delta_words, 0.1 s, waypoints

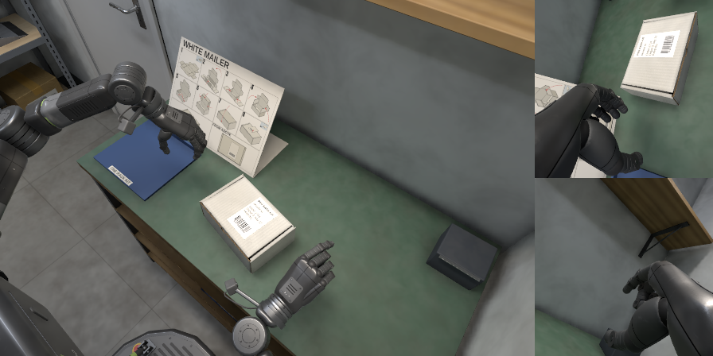R 123 696 296, 66 44 61, 32 -90 30, 40, tips 15 9 125, 15 84 125, 6 44 75, -10 40 66, -21 39 59. L -224 663 572, -15 99 2, -99 -15 3, 60, tips 15 -9 124, 21 -85 125, 4 -84 125, -12 -85 122, -28 -87 109. Base. Camera 862, 0 81 59, 100 0 0

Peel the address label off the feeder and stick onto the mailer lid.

R down 1 tipaway 0 open 1t500500500i500500500m500500500r500500499l500500499 L left 4 away 4 tipaway 0 open 1t500500500i499500500m500500500r500500500l500500500 B500500500
